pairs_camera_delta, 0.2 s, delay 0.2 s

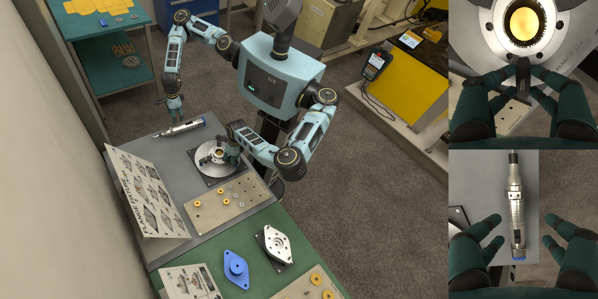R -247 -173 1323, -5 59 81, -43 -74 51, 59, tips 19 -38 131, 19 38 131, -19 37 131, -19 -38 131. L 37 46 1249, -5 59 81, 49 -69 54, 17, tips 18 17 129, 19 -17 130, -19 -17 130, -19 16 130. Base. Camera 1079, 5 -59 -81

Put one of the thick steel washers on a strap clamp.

R: position x=+0 y=+0 z=+0 rotation rx=+0.0 ry=+0.0 rz=+0.1 grip=+1 thumb thumb_x=+0 thumb_y=+0 thumb_z=-1 index index_x=+0 index_y=+1 index_z=+0 middle middle_x=+0 middle_y=+1 middle_z=+0 ring ring_x=+0 ring_y=-1 ring_z=+0 | L: position x=+0 y=-1 z=-1 grip=+8 thumb thumb_x=+0 thumb_y=+4 thumb_z=+0 index index_x=+0 index_y=-3 index_z=+0 middle middle_x=+0 middle_y=-3 middle_z=+0 ring ring_x=+0 ring_y=+3 ring_z=+0 | base forward=+0 left=+0 turn_left=+0.0
